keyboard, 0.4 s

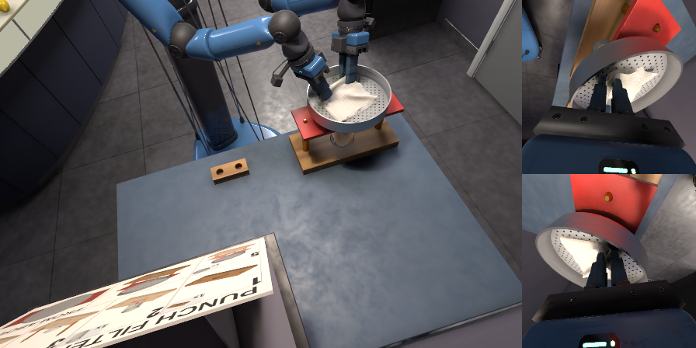R 90 658 662, 43 90 -10, -54 34 77, 13. L 160 657 712, -5 90 -44, 55 -35 -76, 15. Base. Camera 886, -11 84 53, 99 13 0

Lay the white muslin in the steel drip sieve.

R> r2 z11 L> d1 r3 z9
